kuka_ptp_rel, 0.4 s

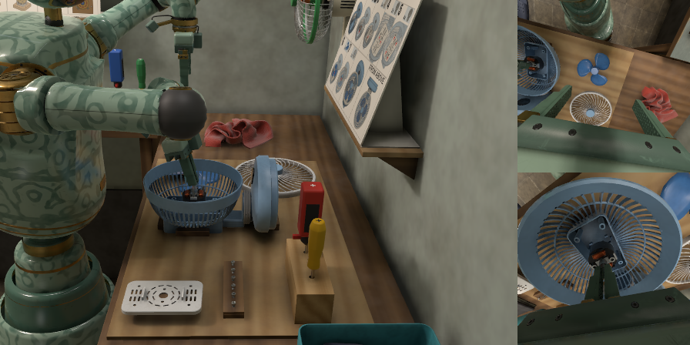R joints 103 21 -103 128 106 -106 156, 381 -63 132, 27 -7 -96, 25 97 0, 5. L joints 131 55 -95 129 -101 116 -144, 351 210 309, 0 0 -100, 0 100 0, 110. Torso joints 296. Base. Camera 449 -1219 700, 7 90 -43, 100 -6 4

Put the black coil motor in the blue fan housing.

R: PTP_REL {A1 -4.15, A2 0.08, A3 -2.14, A4 -1.17, A5 -5.46, A6 1.40, A7 -0.72}
R: GRIP(0.0)
L: PTP_REL {A1 -0.01, A2 -0.06, A3 0.01, A4 -0.01, A5 0.01, A6 -0.01, A7 0.05}
